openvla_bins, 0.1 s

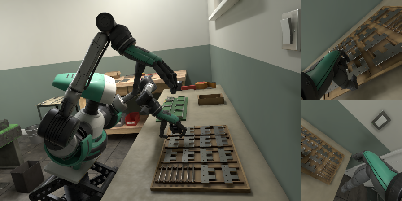R 9 -30 638, 12 96 25, 97 -6 -22, 96, tips 15 -12 123, 21 106 124, 4 106 125, -13 107 122, -28 104 102. L 103 171 977, 17 96 23, -97 11 23, 32, tips 15 -14 109, 15 -79 109, 6 -44 74, -10 -40 66, -22 -40 60. Base. Camera 1304, -13 -96 -25

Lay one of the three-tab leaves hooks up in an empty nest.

128 128 128 128 128 128 255 128 128 128 128 128 128 128 128 128 128 128 128 128 128 128 129 132 129 128 128 129 86 128 128 128 128 128 128 128 128 128 128 128 128 128 128 128 128 128 128
